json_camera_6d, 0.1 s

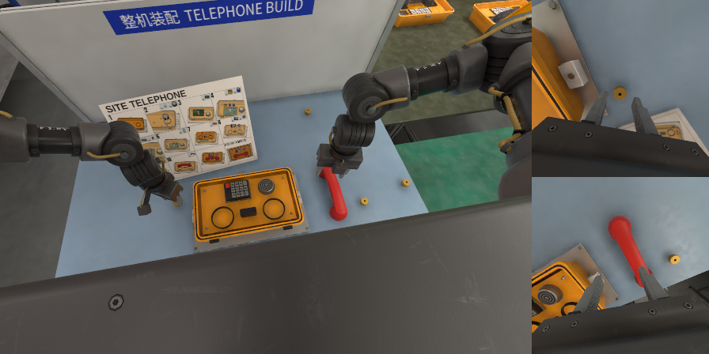R 196 -13 706, -1 44 90, 100 9 -4, 62. L -304 71 749, 0 45 89, -94 -30 15, 42. Base. Camera 1559, 0 -45 -90
{"right": {"position": [0.196, -0.013, 0.706], "rotation": [0.096, -0.892, 0.441, 0.995, 0.088, -0.038], "gripper": 0.062}, "left": {"position": [-0.304, 0.071, 0.749], "rotation": [-0.338, 0.840, -0.425, -0.941, -0.302, 0.153], "gripper": 0.042}, "base": [0.000, 0.000, 0.000]}

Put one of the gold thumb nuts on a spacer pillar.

{"right": {"position": [0.196, -0.013, 0.706], "rotation": [0.096, -0.892, 0.441, 0.995, 0.088, -0.038], "gripper": 0.062}, "left": {"position": [-0.303, 0.076, 0.759], "rotation": [-0.338, 0.842, -0.421, -0.941, -0.302, 0.152], "gripper": 0.042}, "base": [0.000, 0.000, 0.000]}
